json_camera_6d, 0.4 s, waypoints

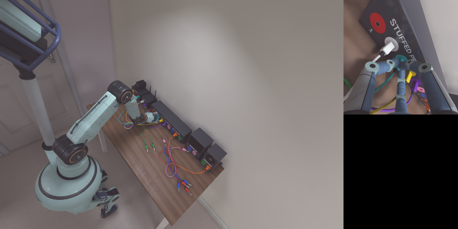R -131 23 1373, 55 -2 84, 83 15 -54, 5, tips 0 -13 146, 3 2 141, -12 8 146. Base. Camera 1889, 18 -67 -72
{"arm": {"position": [-0.131, 0.023, 1.373], "rotation": [0.114, -0.989, -0.095, 0.831, 0.147, -0.537], "gripper": 0.005, "thumb": [0.000, -0.013, 0.146], "index": [0.003, 0.002, 0.141], "middle": [-0.012, 0.008, 0.146]}, "base": [0.000, 0.000, 0.000]}

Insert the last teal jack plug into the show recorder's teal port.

{"arm": {"position": [-0.133, 0.024, 1.372], "rotation": [0.113, -0.989, -0.097, 0.830, 0.148, -0.538], "gripper": 0.000, "thumb": [0.000, -0.008, 0.144], "index": [-0.001, 0.000, 0.139], "middle": [-0.004, 0.004, 0.143]}, "base": [0.000, 0.000, 0.000]}
